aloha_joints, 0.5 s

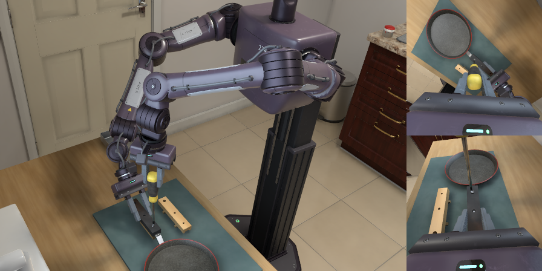R joints 80 7 -128 56 -6 36 -110, 563 94 56, -7 73 -68, 100 9 -1, 30. L joints 120 21 -129 85 -65 29 12, 557 153 246, 0 0 -100, 67 -75 0, 29. Torso joints 828. Base. Camera 925 927 1042, -45 -67 -60, -86 51 7
[2.086, 0.374, -2.255, 1.478, -1.136, 0.515, 0.210, 0.26, 1.396, 0.130, -2.233, 0.975, -0.113, 0.637, -1.914, 0.27, 0.828, 0.000, 0.000, 0.000]

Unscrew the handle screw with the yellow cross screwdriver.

[2.074, 0.381, -2.235, 1.480, -1.145, 0.496, -0.942, 0.00, 1.391, 0.127, -2.233, 0.969, -0.112, 0.638, -1.915, 0.00, 0.829, 0.000, 0.000, 0.000]
